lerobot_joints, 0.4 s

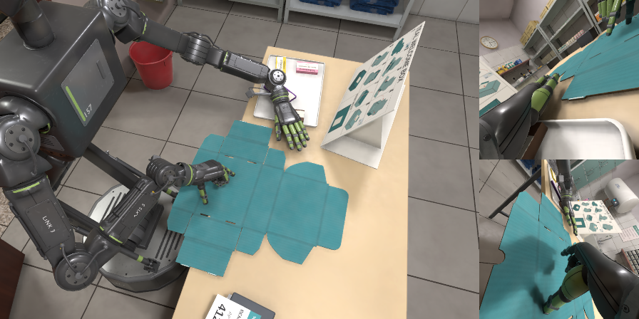R joints 26 31 -60 120 12 -59 6, 412 -16 821, 40 -6 -91, 48 86 16, 73, tips 12 -14 122, 16 105 124, 6 44 75, -10 40 66, -21 39 60. L joints 36 33 -32 45 119 -60 -94, 569 245 760, 22 -45 -87, -47 73 -50, 29, tips 55 -104 74, 27 -143 96, 5 -153 102, -17 -145 97, -40 -121 88. Torso joints 428. Base. Camera 605 -506 1759, -14 53 -83, 97 26 0
{"right_j1.pos": 26.1, "right_j2.pos": 30.8, "right_j3.pos": -60.4, "right_j4.pos": 119.8, "right_j5.pos": 11.9, "right_j6.pos": -59.4, "right_j7.pos": 5.7, "right_grip.pos": 76, "right_thumb_x.pos": 12.1, "right_thumb_y.pos": -13.9, "right_thumb_z.pos": 122.2, "right_index_x.pos": 15.6, "right_index_y.pos": 105.3, "right_index_z.pos": 123.8, "right_middle_x.pos": 5.9, "right_middle_y.pos": 43.8, "right_middle_z.pos": 74.9, "right_ring_x.pos": -9.8, "right_ring_y.pos": 40.1, "right_ring_z.pos": 65.9, "right_little_x.pos": -21.4, "right_little_y.pos": 38.8, "right_little_z.pos": 60.1, "left_j1.pos": 36.0, "left_j2.pos": 33.1, "left_j3.pos": -32.5, "left_j4.pos": 45.4, "left_j5.pos": 118.8, "left_j6.pos": -59.8, "left_j7.pos": -94.0, "left_grip.pos": 30, "left_thumb_x.pos": 55.2, "left_thumb_y.pos": -104.1, "left_thumb_z.pos": 74.3, "left_index_x.pos": 26.9, "left_index_y.pos": -143.4, "left_index_z.pos": 96.3, "left_middle_x.pos": 4.5, "left_middle_y.pos": -153.1, "left_middle_z.pos": 102.1, "left_ring_x.pos": -17.4, "left_ring_y.pos": -145.2, "left_ring_z.pos": 97.1, "left_little_x.pos": -39.6, "left_little_y.pos": -121.0, "left_little_z.pos": 87.8, "t1.pos": 428.0, "forward.pos": 0.0, "left.pos": 0.0, "turn_left.pos": 0.0}

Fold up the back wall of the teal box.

{"right_j1.pos": 25.9, "right_j2.pos": 30.9, "right_j3.pos": -60.4, "right_j4.pos": 119.7, "right_j5.pos": 11.7, "right_j6.pos": -58.8, "right_j7.pos": 5.9, "right_grip.pos": 74, "right_thumb_x.pos": 19.1, "right_thumb_y.pos": -10.8, "right_thumb_z.pos": 123.3, "right_index_x.pos": 15.6, "right_index_y.pos": 104.7, "right_index_z.pos": 123.2, "right_middle_x.pos": 5.9, "right_middle_y.pos": 43.8, "right_middle_z.pos": 74.8, "right_ring_x.pos": -9.8, "right_ring_y.pos": 40.2, "right_ring_z.pos": 65.9, "right_little_x.pos": -21.1, "right_little_y.pos": 38.8, "right_little_z.pos": 60.0, "left_j1.pos": 36.1, "left_j2.pos": 33.1, "left_j3.pos": -32.5, "left_j4.pos": 45.3, "left_j5.pos": 118.8, "left_j6.pos": -59.8, "left_j7.pos": -94.0, "left_grip.pos": 31, "left_thumb_x.pos": 54.6, "left_thumb_y.pos": -104.0, "left_thumb_z.pos": 74.4, "left_index_x.pos": 26.9, "left_index_y.pos": -143.7, "left_index_z.pos": 96.0, "left_middle_x.pos": 4.5, "left_middle_y.pos": -153.0, "left_middle_z.pos": 102.3, "left_ring_x.pos": -17.5, "left_ring_y.pos": -145.2, "left_ring_z.pos": 97.2, "left_little_x.pos": -40.1, "left_little_y.pos": -122.3, "left_little_z.pos": 85.6, "t1.pos": 428.0, "forward.pos": 0.2, "left.pos": 0.0, "turn_left.pos": 0.0}
